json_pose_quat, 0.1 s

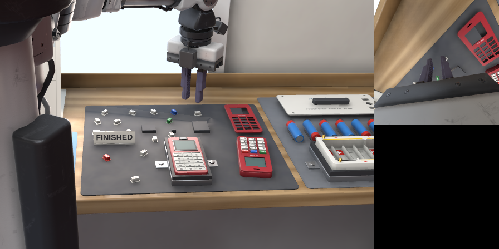R 904 48 37, 0 0 -100, -2 -100 0, 20. Base. Camera -142 -391 554, 82 35 -46, 42 -91 5
{"arm": {"position": [0.904, 0.048, 0.037], "rotation": [0.002, 1.000, -0.010, 0.001], "gripper": 0.020}, "base": [0.000, 0.000, 0.000]}

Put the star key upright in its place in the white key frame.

{"arm": {"position": [0.868, 0.087, 0.040], "rotation": [0.002, 0.994, -0.110, 0.000]}}
